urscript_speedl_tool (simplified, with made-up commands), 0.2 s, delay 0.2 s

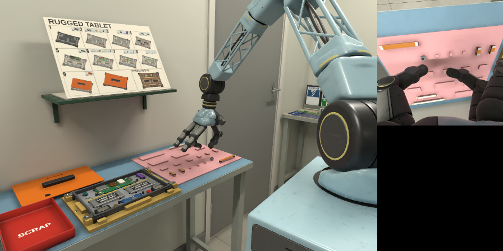R 65 378 1068, -11 99 -2, -82 -10 -56, 41, tips 0 -40 165, 30 125 157, 0 24 160, -30 124 157. Base. Camera 461, 0 25 97, 100 0 0

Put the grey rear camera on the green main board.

speedl(in_tool([0.010, -0.069, 0.034, 0.00, 0.01, -0.16]), a=5)
rq_move(216)
set_thumb([0.000, 0.015, -0.003])
set_index([0.000, 0.000, 0.000])
set_middle([0.000, -0.007, 0.001])
set_ring([0.000, 0.000, 0.000])
set_base([0.000, 0.000, 0.00])
